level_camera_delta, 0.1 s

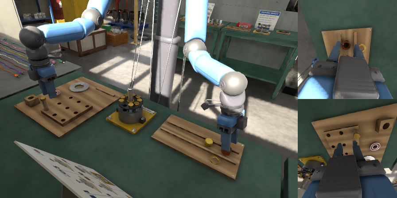R -387 409 632, 1 100 0, -84 1 54, 34. L 310 466 447, 17 97 -19, -74 0 -67, 44. Base. Camera 516, 3 55 83, 100 -5 0

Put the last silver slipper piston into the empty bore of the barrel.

R469502503500500501500 L500500500500500500501
